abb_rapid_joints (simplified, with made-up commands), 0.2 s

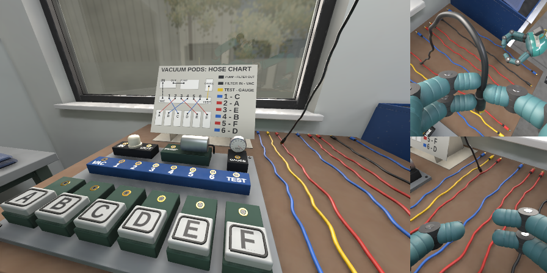R joints 35 118 -70 111 -135 -29 -46, 417 -463 163, 76 44 -48, 49 -87 -1, 25, tips 0 -22 129, 12 21 131, -12 21 131. L joints 115 20 -57 69 -80 68 -77, 462 -232 414, 15 -66 -74, -91 -39 15, 3, tips 0 13 129, 12 -5 132, -12 -9 130. Torso joints 480. Base. Head 0 23. Camera 201 0 251, 92 0 -39, 0 -100 0
T_ROB_R: MoveAbsJ [35.0,118.3,-70.4,111.4,-134.5,-29.2,-46.0], v10, fine, tool0;
T_ROB_R: g_MoveTo 25.4;
T_ROB_R: Set_thumb [0.0,-21.8,129.3];
T_ROB_R: Set_index [11.5,20.7,130.5];
T_ROB_R: Set_middle [-11.5,20.5,130.9];
T_ROB_L: MoveAbsJ [114.9,20.5,-56.7,68.7,-80.4,68.4,-76.7], v10, fine, tool0;
T_ROB_L: g_MoveTo 2.6;
T_ROB_L: Set_thumb [0.0,12.6,129.4];
T_ROB_L: Set_index [11.5,-5.4,131.6];
T_ROB_L: Set_middle [-11.5,-8.9,130.4];
Set_torso [480.1];
Set_base [0.0,0.0,0.0];
Set_head [0.0,23.1];

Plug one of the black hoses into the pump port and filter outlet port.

T_ROB_R: MoveAbsJ [35.0,118.4,-70.3,111.5,-134.5,-29.0,-46.0], v10, fine, tool0;
T_ROB_R: g_MoveTo 25.5;
T_ROB_R: Set_thumb [0.0,-22.1,129.7];
T_ROB_R: Set_index [11.5,20.8,130.4];
T_ROB_R: Set_middle [-11.5,20.3,130.5];
T_ROB_L: MoveAbsJ [117.3,20.0,-56.0,65.9,-79.1,71.0,-77.4], v100, fine, tool0;
T_ROB_L: g_MoveTo 0.0;
T_ROB_L: Set_thumb [0.0,1.6,122.6];
T_ROB_L: Set_index [11.5,4.6,124.9];
T_ROB_L: Set_middle [-11.5,-0.7,125.3];
Set_base [0.0,-0.1,0.0];
